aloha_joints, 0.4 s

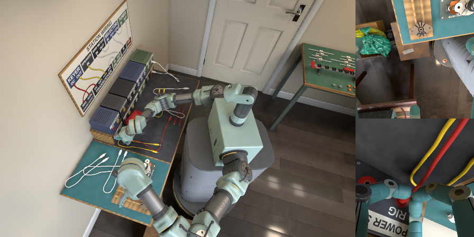R joints 59 19 -59 94 77 -129 28, 609 -124 26, 47 -17 -87, 32 95 -2, 2, tips 0 -14 134, 5 2 132, -6 5 131. L joints 120 48 -93 97 -118 136 -89, 455 283 311, 0 0 -100, 0 -100 0, 142, tips 0 82 147, 71 -41 147, -71 -41 147. Torso joints 260. Base. Camera 359 513 1190, -7 -56 -83, -100 6 5
[2.102, 0.844, -1.624, 1.692, -2.059, 2.372, -1.562, 1.00, 0.000, 0.082, 0.147, 0.071, -0.041, 0.147, -0.071, -0.041, 0.147, 1.028, 0.329, -1.035, 1.649, 1.338, -2.256, 0.497, 0.01, 0.000, -0.014, 0.134, 0.005, 0.002, 0.132, -0.006, 0.005, 0.131, 0.260, 0.000, 0.000, 0.000]

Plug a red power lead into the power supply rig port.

[2.099, 0.840, -1.626, 1.683, -2.060, 2.370, -1.566, 1.00, 0.000, 0.082, 0.147, 0.071, -0.041, 0.147, -0.071, -0.041, 0.147, 1.026, 0.327, -1.032, 1.640, 1.332, -2.250, 0.487, 0.02, 0.000, 0.002, 0.122, -0.014, -0.009, 0.114, 0.009, -0.005, 0.117, 0.260, 0.000, 0.000, 0.000]
